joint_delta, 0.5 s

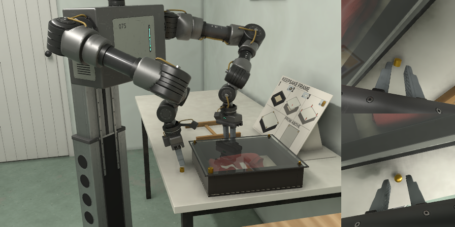R joints 70 -12 -121 109 -67 -39 -16, 289 46 48, 15 15 -98, 71 -70 0, 32. L joints 79 46 -125 121 -53 -31 -128, 356 308 57, 6 -1 -100, -96 26 -6, 25. Torso joints 855. Base. Camera 1066 -993 639, -59 75 -29, 79 61 -4

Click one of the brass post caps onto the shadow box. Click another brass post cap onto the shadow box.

R487503492482516493476500 L480501503478523498471500 B500500500
